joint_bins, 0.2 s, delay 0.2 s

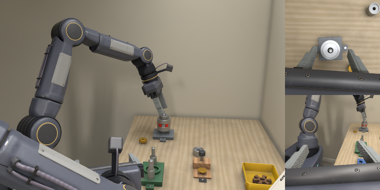R joints 20 26 20 106 47 88 53, 353 -61 204, -39 92 -12, 92 39 2, 110. L joints 51 13 5 83 4 55 124, 411 567 120, 39 -2 -92, -6 -100 0, 68. Torso joints 444. Base. Camera 550 -707 560, -16 94 -29, 99 17 0

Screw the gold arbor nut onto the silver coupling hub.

128 128 128 128 128 128 128 255 113 123 127 146 99 142 162 121 128 128 128 128
